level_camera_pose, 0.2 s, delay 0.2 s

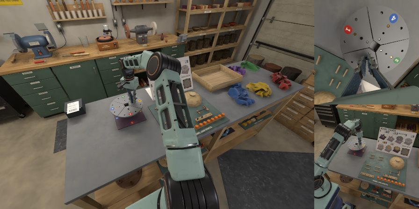R -170 585 669, 0 100 0, -95 0 31, 8. Base. Camera 716, 0 68 73, 100 0 0
R457646417500600500405500531008 B500500500

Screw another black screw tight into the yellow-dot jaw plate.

R457646417500600500445500584000
